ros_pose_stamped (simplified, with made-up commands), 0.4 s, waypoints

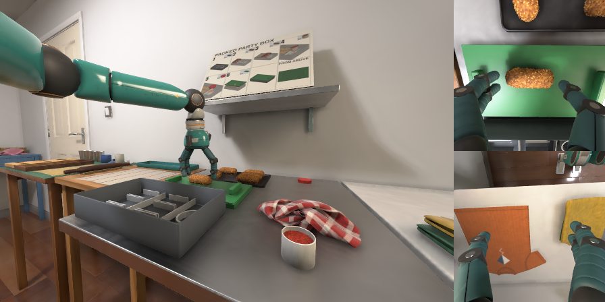R 379 -493 236, 0 0 -100, 0 100 0, 126, tips 0 -75 146, 12 74 147, -12 74 147. L 602 325 52, 13 0 -99, -6 -100 -1, 97, tips 0 58 146, 12 -56 147, -12 -57 147. Base. Head 24 4. Camera 178 37 163, 91 40 -7, 40 -92 0
right_pose: {position: {x: 0.3794, y: -0.4931, z: 0.2363}, orientation: {x: 0.000, y: 1.000, z: 0.000, w: 0.000}}
right_gripper: {position: 0.1261}
right_thumb: {thumb_x: 0.0000, thumb_y: -0.0749, thumb_z: 0.1456}
right_index: {index_x: 0.0115, index_y: 0.0736, index_z: 0.1467}
right_middle: {middle_x: -0.0115, middle_y: 0.0736, middle_z: 0.1467}
left_pose: {position: {x: 0.6025, y: 0.3255, z: 0.0521}, orientation: {x: -0.998, y: 0.031, z: -0.063, w: 0.004}}
left_gripper: {position: 0.0970}
left_thumb: {thumb_x: 0.0000, thumb_y: 0.0577, thumb_z: 0.1457}
left_index: {index_x: 0.0115, index_y: -0.0562, index_z: 0.1465}
left_middle: {middle_x: -0.0115, middle_y: -0.0567, middle_z: 0.1467}
base: {forward: 0.0000, left: 0.0000, turn_left: 0.000}
head: {pan: 0.415, tilt: 0.069}

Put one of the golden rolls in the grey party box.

right_pose: {position: {x: 0.3792, y: -0.4932, z: 0.2364}, orientation: {x: 0.001, y: 1.000, z: 0.000, w: 0.000}}
left_pose: {position: {x: 0.6061, y: 0.3254, z: 0.0394}, orientation: {x: -0.997, y: 0.031, z: -0.064, w: 0.004}}
left_gripper: {position: 0.0971}
left_thumb: {thumb_x: 0.0000, thumb_y: 0.0579, thumb_z: 0.1457}
left_index: {index_x: 0.0115, index_y: -0.0562, index_z: 0.1471}
left_middle: {middle_x: -0.0115, middle_y: -0.0569, middle_z: 0.1466}
base: {forward: 0.0001, left: 0.0001, turn_left: 0.000}
